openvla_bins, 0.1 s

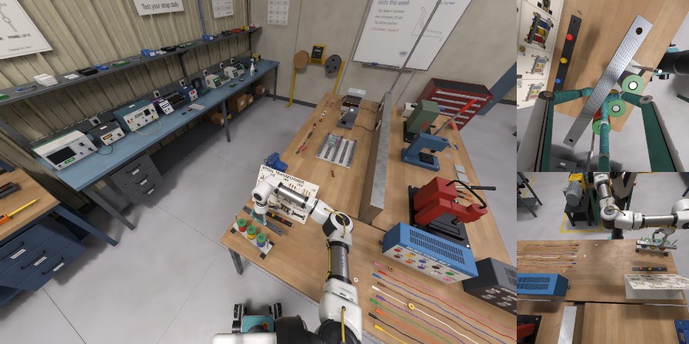R 17 295 1036, 0 69 73, -61 58 -54, 17, tips 0 -27 199, 5 7 196, -5 7 196. Base. Camera 1136, 0 -68 -73

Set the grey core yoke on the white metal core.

121 125 123 128 128 128 39 128 128 128 128 128 128 128 128 128 128 128 128
